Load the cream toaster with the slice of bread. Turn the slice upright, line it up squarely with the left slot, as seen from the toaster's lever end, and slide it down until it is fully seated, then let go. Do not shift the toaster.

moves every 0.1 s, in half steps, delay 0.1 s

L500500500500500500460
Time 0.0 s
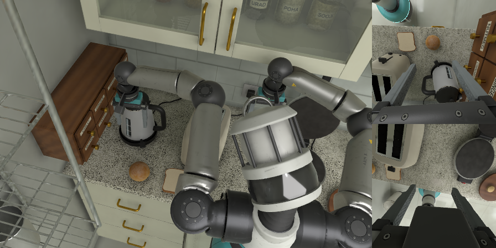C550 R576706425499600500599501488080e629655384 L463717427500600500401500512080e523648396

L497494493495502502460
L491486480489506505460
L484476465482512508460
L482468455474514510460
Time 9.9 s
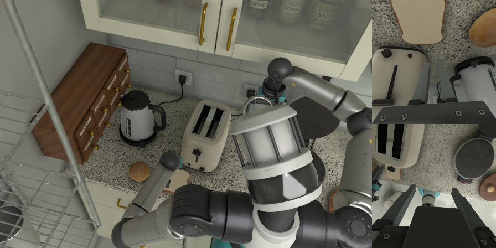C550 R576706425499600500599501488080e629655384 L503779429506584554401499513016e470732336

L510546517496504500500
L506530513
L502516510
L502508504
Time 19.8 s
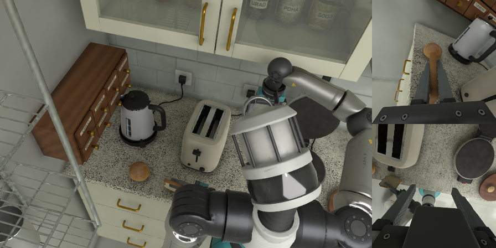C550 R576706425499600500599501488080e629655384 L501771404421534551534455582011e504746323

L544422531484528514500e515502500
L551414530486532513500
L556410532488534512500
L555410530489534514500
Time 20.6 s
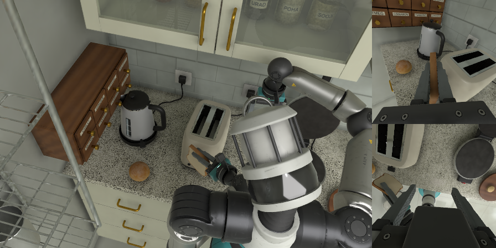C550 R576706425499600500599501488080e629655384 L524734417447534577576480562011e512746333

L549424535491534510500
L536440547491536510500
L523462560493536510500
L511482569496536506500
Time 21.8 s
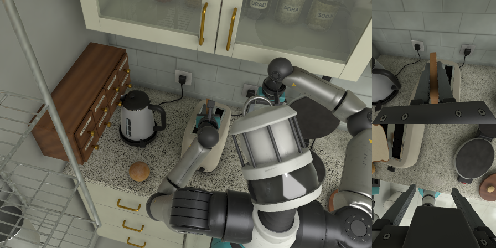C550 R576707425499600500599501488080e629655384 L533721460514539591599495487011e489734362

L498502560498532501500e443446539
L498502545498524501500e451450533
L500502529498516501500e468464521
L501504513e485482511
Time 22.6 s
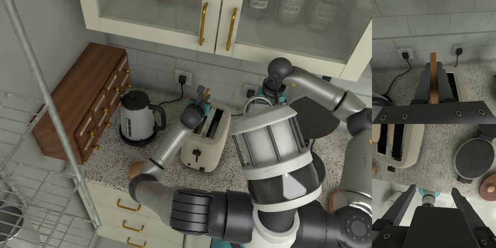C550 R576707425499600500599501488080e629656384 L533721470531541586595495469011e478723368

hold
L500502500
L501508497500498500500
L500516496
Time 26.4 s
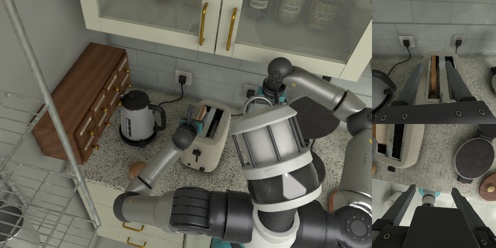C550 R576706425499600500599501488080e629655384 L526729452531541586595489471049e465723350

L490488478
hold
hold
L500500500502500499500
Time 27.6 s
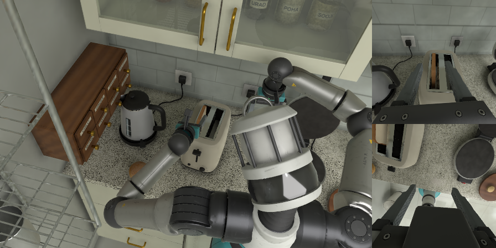C550 R576706425499600500599501488080e629655384 L524727448531540586595489471049e463722348

hold
hold
hold
hold
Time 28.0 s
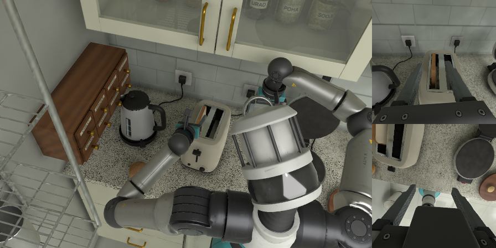C550 R576706425499600500599501488080e629655384 L524727448531540586595489471049e463722348

done
